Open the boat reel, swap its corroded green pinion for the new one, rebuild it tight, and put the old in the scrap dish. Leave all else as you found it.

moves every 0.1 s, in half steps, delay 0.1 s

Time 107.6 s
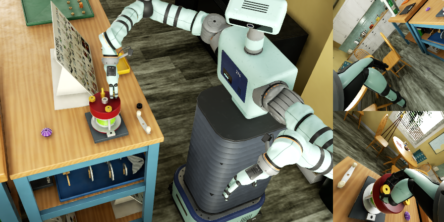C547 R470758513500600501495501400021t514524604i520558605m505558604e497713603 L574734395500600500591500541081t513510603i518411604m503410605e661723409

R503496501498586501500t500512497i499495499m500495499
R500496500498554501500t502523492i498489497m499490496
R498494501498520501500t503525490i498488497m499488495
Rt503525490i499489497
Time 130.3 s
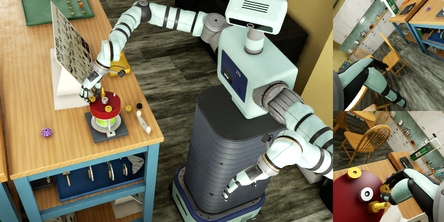C547 R450758505500600501436501423017t513526604i520557605m505555605e493716591 L574734395500600500591500541081t513510603i518411604m503410605e661723409

R501498502499384498500t501508498i499493498m500495498
R502496504499384498500
R502496504497392499500t500503500i500498500m500498500
R504496503498416501500t500499500i500501500m500501500
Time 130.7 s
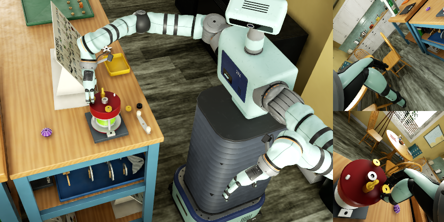C547 R449758505501600501519501402017t512526604i520557605m505555605e492723576 L574734395500600500591500541081t513510603i518411604m503410605e661723409

R505498504500486500500t500498500i500502500m500502500e501510477
R503498505503558501500t500498500i500503500m500503500
R502496508501598502500t500499500
R503496505499612503500i501500500
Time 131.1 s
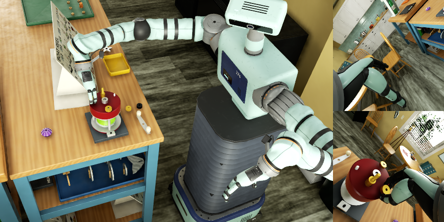C547 R450758505500600501512501401023t512523604i520559605m505557605e492724584 L574734395500600500591500541081t513510603i518411604m503410605e661723409

R504498503498616501500i500499500
R504498500498618501500
R504496498498616501500
R502496499498616501500
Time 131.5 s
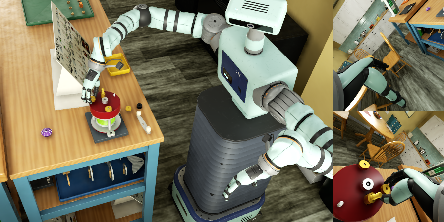C547 R450758505501600501431501428023t512523604i520559605m505558605e493715590 L574734395500600500591500541081t513510603i518411604m503410605e661723409

R503496501498618501500
R501496502500618500500t500499500
R500496500501616502500t501498500m500501500
R502496499503614501500t501499500i500498500m500497500e520462386
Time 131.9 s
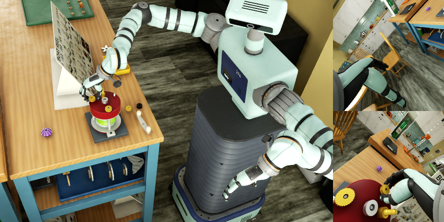C547 R450758505501600499400501498023t512523604i520559605m505558605e493709578 L574734395500600500591500541081t513510603i518411604m503410605e661723409

R503496501503606501500t501504500m500498500
R503494501501586502500t502518495i499492498m500492497
R504496503500516500500t504532487i498485495m499486494
R501496506500442500500t505536481i498483494m499483492
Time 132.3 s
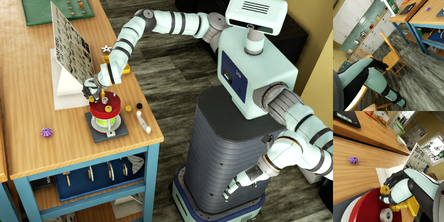C547 R450758504500600500427500569019t512524604i520556605m505556605e497703557 L574734395500600500591500541081t513510603i518411604m503410605e661723409

R500496509500402500500t504532483
R502496508499388498500t503532484
R501496506499384498500t501528487i497487496m500486494
R500496504500382500500t500522491i497490497m501489496e495538590
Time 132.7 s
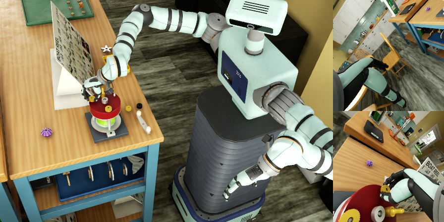C547 R450758504501600500400501503015t515527604i521554605m504555604e493709579 L574734395500600500591500541081t513510603i518411604m503410605e661723409

R501496506498380501500t499515494i498493498m501493497
R499496507497382499500t498510497i499495499m501495499
R498496505498382501500t497506498i500496499m500496499
R497496504498382501500t497505499i500497499m500496499
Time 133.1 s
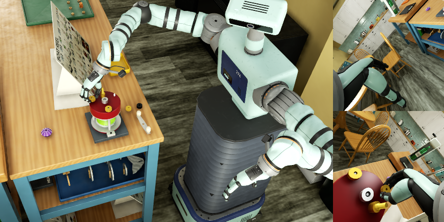C547 R450758505501600501436501423017t514526604i520556605m505556605e493717591 L574734395500600500591500541081t513510603i518411604m503410605e661723409

R497496504499382498500i499496499
R497498504497384499500t498505499i499497500m500496499
R499498503497392499500t500502500i500499500m500499500
R501496502497414499500t500500499i501500500m500501500
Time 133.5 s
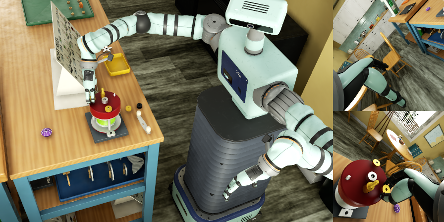C547 R450758505500600501518501402019t513525604i520557605m505556605e492724576 L574734395500600500591500541081t513510603i518411604m503410605e661723409

R504498503498484501500t500499500i500501500m500501500e501510475
R504498503500558500500t500498500i500502500m500502500
R503496505500596500500t500498500i500503500m500503500
R503496505498612501500
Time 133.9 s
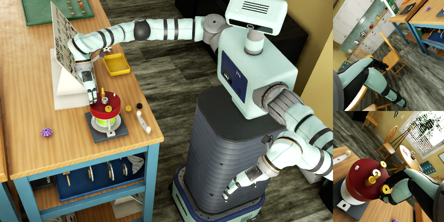C547 R450758505500600501512501401023t514523604i521558606m505558606e492725583 L574734395500600500591500541081t513510603i518411604m503410605e661723409

R504496503498616501500
R504498500498616501500
R504498498498616501500t500499500
R502496499498616501500
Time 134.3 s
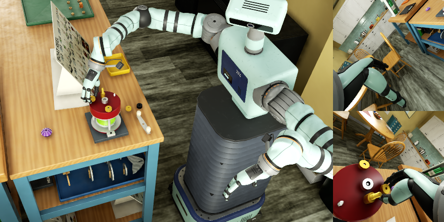C547 R450758505500600501431501428026t514522604i521560605m505560606e493716590 L574734395500600500591500541081t513510603i518411604m503410605e661723409

R502496499498618501500t500499500m500499500
R502496499500618500500t500499500i499499500
R500496500500618500500t499499500
R501496502503616501500t499502500i499497500m500497500e519458384
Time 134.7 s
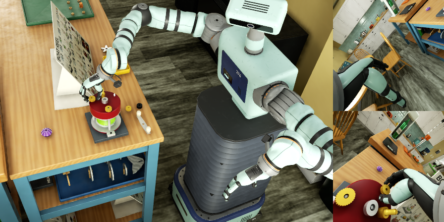C547 R450758505501600499400501509026t513521604i520560605m505559606e493709573 L574734395500600500591500541081t513510603i518411604m503410605e661723409

R501494502503606501500t500503499m500498499
R501492502501592502500t501517495i499491498m500491497
R503494501500554500500t500501500i500498500m500499500
R502496504500518500500t502515496i499492498m500493498
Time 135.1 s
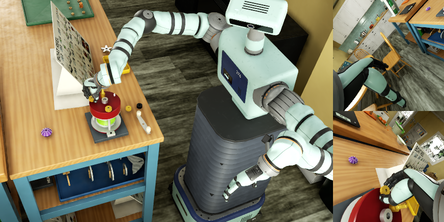C547 R450758504500600500432500573018t512525603i520556605m505555604e498704554 L574734395500600500591500541081t513510603i518411604m503410605e661723409

Rt505528488i498485495m499486494
R502496504t506537480i498480492m499482491
R502496504500492500500t505532484i498484494m499486494
R502496504500460500500t505530486
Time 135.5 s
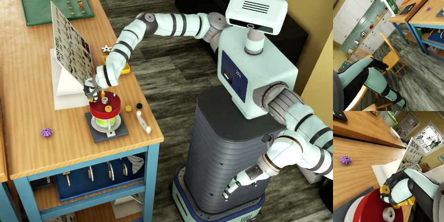C547 R450758504500600500435500576015t512526603i520555605m504553604e498704554 L574734395500600500591500541081t513510603i518411604m503410605e661723409

R502496504500424500500t504524490i497487496m501490496
R501496506499400498500t502518494i498490497m502492497
R503498505499388498500t501513496i499492498m502495498
R502498504498384501500t500509498i499494498m501497499
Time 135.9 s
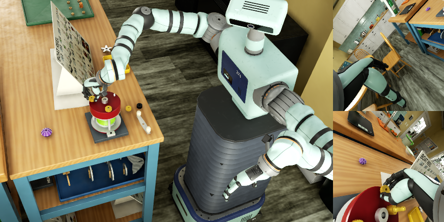C547 R450758505501600500403500524016t514526604i520555605m505553604e493708574 L574734395500600500591500541081t513510603i518411604m503410605e661723409

R502498504499382498500t499506499i499495499m500498500
R504498503499382498500t499504499i499496499m500499500
R504498503497384499500t499503499i499496499
R502498504497384499500t499501499i499496499
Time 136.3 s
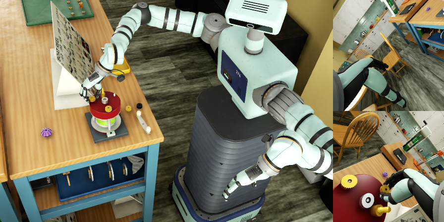C547 R450758505501600501421501439018t513525604i521557606m505555605e493717590 L574734395500600500591500541081t513510603i518411604m503410605e661723409

R502498504499382498500t500503499i499495499
R501498502499382498500t500507498i498492498m500495498
R501498502497384499500i499493498
R502498504497394499500t500502500i500498500m500499500
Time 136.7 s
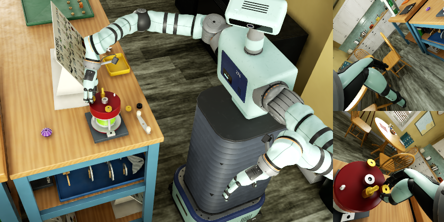C547 R450757505500600501498501400018t513525604i520557606m505555605e492724582 L574734395500600500591500541081t513510603i518411604m503410605e661723409

R504498503497416499500t500499500i500501500m500501500
R504498503500486500500t500498500i500502500m500502500
R505498504503558501500t500498500i500503500m500503500
R504496507501596502500t500498500i500503500m500503500e499494598
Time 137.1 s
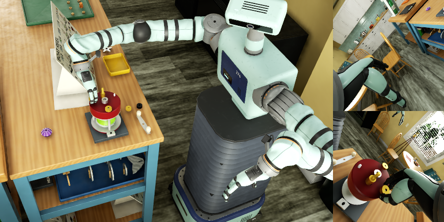C547 R450758505501600501530500405021t513523604i520558606m505556605e492725578 L574735395500600501591500541081t513510603i518411604m503410605e661723409

R503496505499612503500
R504498503498618501500
R504498500497618499500
R504498498498616501500m500501500
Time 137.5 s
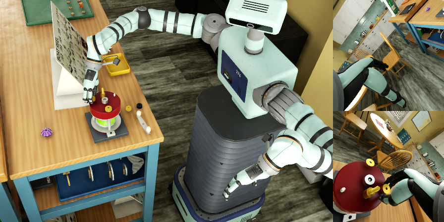C547 R450758505501600501448501415025t513522604i520560606m505559605e493716591 L574734395500600500591500541081t513510603i518411604m503410605e661723409

R504496498498616501500t500499500i500499500
R502496499498616501500
R500496500500618500500t500498500m501500500
R502496499501618502500
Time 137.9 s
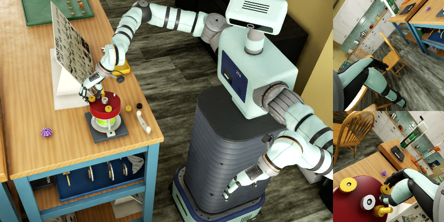C547 R450758505501600499401501487026t513521604i520560606m505560605e493708578 L574734395500600500591500541081t513510603i518411604m503410605e661723409

R503496501503614501500t500501501i500496500m500497500
R503496501503606501500t500504501i500495500m500495500
R503494501501584502500t500504500
R504494503500514500500t500504499i499496499m500498499
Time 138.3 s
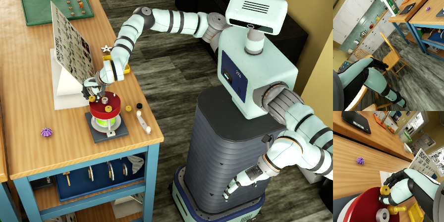C547 R450758504500600500423500564022t513522605i520556606m505556605e497703557 L574734395500600500591500541081t513510603i518411604m503410605e661723409

R503496505499442498500t501512497i499493498m500494498
R504498507499404498500t502518494i498490497m499491496
R503498505500390500500t502523492i498487496m499489496
R502496504500384500500t501520492i498488496m500491496e489534600
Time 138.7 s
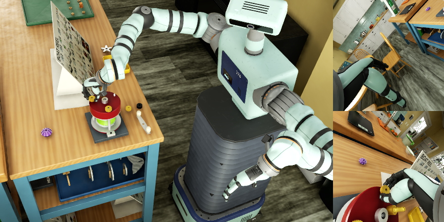C547 R450758505500600500403500524017t514525604i520555605m505554604e493707574 L574734395500600500591500541081t513510603i518411604m503410605e661723409

R502496504500382500500t500519493m500492497
R502496504499382498500t500516495i499489497m500494498
R502496504499382498500t500514496i499490497
R502496504497382499500t500511497i499492498m500495498
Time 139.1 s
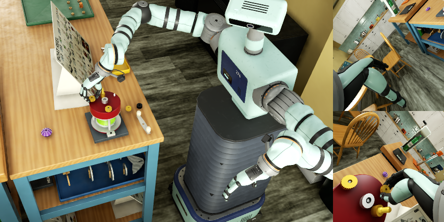C547 R450758505501600501420501439016t513526604i520555606m505554605e493715590 L574734395500600500591500541081t513510603i518411604m503410605e661723409

R502496504497384499500t499507498i499493498m500496499
R500498504497384499500t499505499i499494499m500497499
R500498504499384498500t499503499i500496499m500498499
R501498502499392498500t500501500i500498500m500499500
